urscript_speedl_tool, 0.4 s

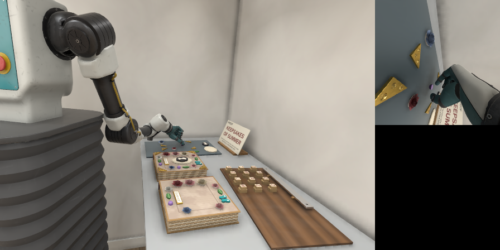R -12 366 1114, 74 66 9, -12 0 99, 13, tips 15 27 125, 16 67 126, 6 44 75, -10 40 66, -21 39 60. Base. Camera 398, 1 23 97, 100 -5 0

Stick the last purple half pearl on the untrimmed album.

speedl(in_tool([0.011, -0.001, 0.004, -0.01, -0.28, -0.02]), a=5)
rq_move(221)
set_thumb([0.000, 0.000, 0.000])
set_index([0.000, 0.000, 0.000])
set_middle([0.000, 0.000, 0.000])
set_ring([0.000, 0.000, 0.000])
set_little([0.000, 0.000, 0.000])
set_base([0.000, 0.000, 0.000])
